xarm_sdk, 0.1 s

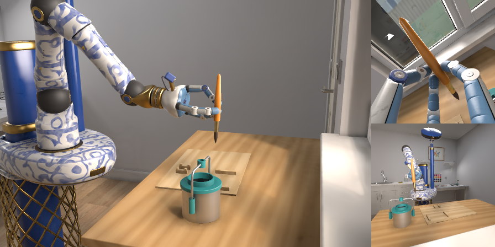R 635 148 274, 94 34 -10, 5 -42 -91, 15, tips 0 -11 146, 21 12 150, -9 7 146. Base. Camera 1257 -633 496, -66 71 -26, 73 68 -2
arm.set_servo_cartesian([635.0, 148.5, 273.8, -96.3, -24.3, -67.7])
arm.set_gripper_position(90)
arm.move_thumb(0.0, -11.2, 145.9)
arm.move_index(20.6, 11.6, 150.2)
arm.move_middle(-9.5, 7.0, 146.2)
base.move(0.0, 0.0, 0.0)

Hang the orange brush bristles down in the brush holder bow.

arm.set_servo_cartesian([645.1, 107.5, 274.2, -92.2, -28.4, -69.3])
arm.set_gripper_position(1)
arm.move_thumb(0.0, -10.8, 145.9)
arm.move_index(14.7, 8.8, 148.2)
arm.move_middle(-6.8, 8.2, 145.5)
